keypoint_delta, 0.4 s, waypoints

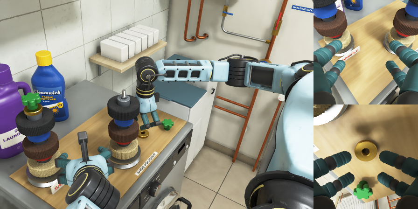R -3 626 767, 0 100 0, -49 0 87, 35, tips 19 -26 110, 19 25 111, -19 25 111, -19 -25 110. L -139 504 472, -28 50 82, 95 0 32, 70, tips 19 43 131, 19 -43 131, -19 -43 131, -19 43 131. Base. Camera 678, 4 57 82, 100 -7 0

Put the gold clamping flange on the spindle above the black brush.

R501516501499499494495499502t500499500i500501500m500501500r500499500 L500500501496500498505500501t500500500i500500501m500501500r500499500 B500500500
